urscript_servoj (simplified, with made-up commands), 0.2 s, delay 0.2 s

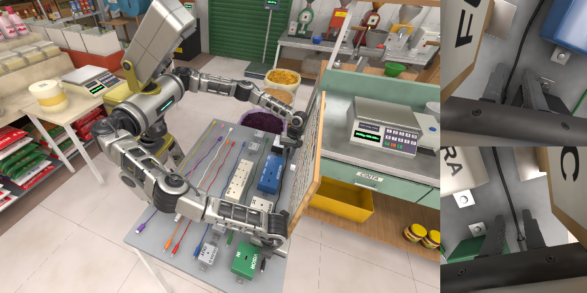R joints 86 21 -108 37 109 -72 -76, 615 -239 15, 3 10 -99, 100 -2 3, 26. L joints 79 25 -87 41 92 -78 -66, 605 243 13, 2 -14 -99, -99 -15 0, 26. Torso joints 415. Base. Camera 563 -545 747, -28 67 -69, 92 39 1
right: servoj([1.4956, 0.3680, -1.8846, 0.6393, 1.9038, -1.2614, -1.3257])
right: rq_move(194)
left: servoj([1.3728, 0.4438, -1.5115, 0.7238, 1.6010, -1.3616, -1.1562])
left: rq_move(195)
set_torso([0.415])
set_base([0.000, 0.000, 0.0000])

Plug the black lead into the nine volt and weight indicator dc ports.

right: rq_move(255)
left: rq_move(255)
